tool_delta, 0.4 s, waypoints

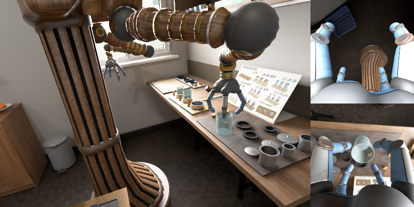R 322 420 792, 0 100 0, 41 0 91, 95, tips 0 -57 178, 58 0 179, 0 57 179, -57 0 179. L -445 360 1601, 0 100 0, 81 0 59, 195, tips 0 110 179, 110 0 179, 0 -110 179, -110 0 179. Base. Camera 570, -5 39 92, 99 12 0

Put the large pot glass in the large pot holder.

R501501528500500500499t500500500i500500500m500500500r500500500 L500500500500500500500 B500500500
